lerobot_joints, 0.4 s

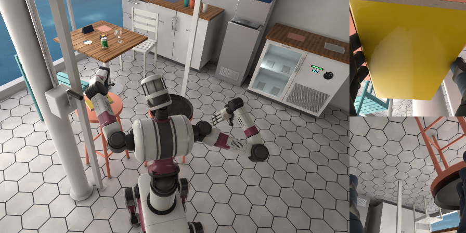R joints 136 127 104 141 -80 -97 -75, 348 -480 919, 34 0 -94, 0 100 0, 126, tips 0 -75 145, 23 74 147, 0 74 147, -23 74 147. L joints 140 18 36 48 -51 -81 38, 774 325 854, -8 18 -98, -92 -39 0, 106, tips 0 64 146, 23 -60 147, 0 -60 147, -23 -60 147. Torso joints 67. Camera -658 241 2005, 69 -25 -68, -25 -96 10
{"right_j1.pos": 135.5, "right_j2.pos": 127.0, "right_j3.pos": 104.0, "right_j4.pos": 141.4, "right_j5.pos": -79.6, "right_j6.pos": -96.9, "right_j7.pos": -75.0, "right_grip.pos": 100, "right_thumb_x.pos": 0.0, "right_thumb_y.pos": -75.3, "right_thumb_z.pos": 145.1, "right_index_x.pos": 23.0, "right_index_y.pos": 73.7, "right_index_z.pos": 146.7, "right_middle_x.pos": 0.0, "right_middle_y.pos": 73.7, "right_middle_z.pos": 146.7, "right_ring_x.pos": -23.0, "right_ring_y.pos": 73.7, "right_ring_z.pos": 146.7, "left_j1.pos": 139.9, "left_j2.pos": 18.2, "left_j3.pos": 36.2, "left_j4.pos": 48.4, "left_j5.pos": -51.1, "left_j6.pos": -81.4, "left_j7.pos": 37.6, "left_grip.pos": 84, "left_thumb_x.pos": 0.0, "left_thumb_y.pos": 64.0, "left_thumb_z.pos": 145.6, "left_index_x.pos": 23.0, "left_index_y.pos": -59.7, "left_index_z.pos": 146.7, "left_middle_x.pos": 0.0, "left_middle_y.pos": -60.0, "left_middle_z.pos": 147.1, "left_ring_x.pos": -23.0, "left_ring_y.pos": -60.3, "left_ring_z.pos": 146.9, "t1.pos": 67.3}

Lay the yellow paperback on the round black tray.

{"right_j1.pos": 135.5, "right_j2.pos": 127.1, "right_j3.pos": 104.1, "right_j4.pos": 141.4, "right_j5.pos": -79.5, "right_j6.pos": -96.9, "right_j7.pos": -75.0, "right_grip.pos": 100, "right_thumb_x.pos": 0.0, "right_thumb_y.pos": -75.3, "right_thumb_z.pos": 145.1, "right_index_x.pos": 23.0, "right_index_y.pos": 73.6, "right_index_z.pos": 146.8, "right_middle_x.pos": 0.0, "right_middle_y.pos": 73.6, "right_middle_z.pos": 146.8, "right_ring_x.pos": -23.0, "right_ring_y.pos": 73.6, "right_ring_z.pos": 146.8, "left_j1.pos": 134.5, "left_j2.pos": 23.6, "left_j3.pos": 55.9, "left_j4.pos": 49.7, "left_j5.pos": -69.0, "left_j6.pos": -88.2, "left_j7.pos": 41.3, "left_grip.pos": 73, "left_thumb_x.pos": 0.0, "left_thumb_y.pos": 37.3, "left_thumb_z.pos": 147.2, "left_index_x.pos": 23.0, "left_index_y.pos": -46.0, "left_index_z.pos": 148.6, "left_middle_x.pos": 0.0, "left_middle_y.pos": -47.4, "left_middle_z.pos": 148.7, "left_ring_x.pos": -23.0, "left_ring_y.pos": -45.9, "left_ring_z.pos": 148.1, "t1.pos": 66.9}
